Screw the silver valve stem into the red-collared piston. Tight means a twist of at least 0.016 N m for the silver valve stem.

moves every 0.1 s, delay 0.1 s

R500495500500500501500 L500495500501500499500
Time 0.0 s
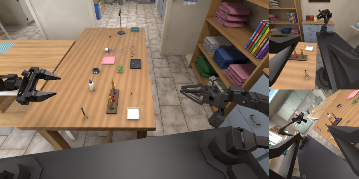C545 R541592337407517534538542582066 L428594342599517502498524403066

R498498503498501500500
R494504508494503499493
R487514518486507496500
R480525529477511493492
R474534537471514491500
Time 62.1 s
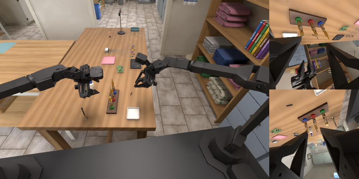C545 R500624378435575511485502401030 L455621372537582544491456589058

hold
hold
hold
hold
hold
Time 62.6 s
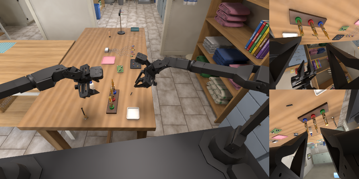C545 R500624378435575511485502401030 L455621372537582544492456589058

done
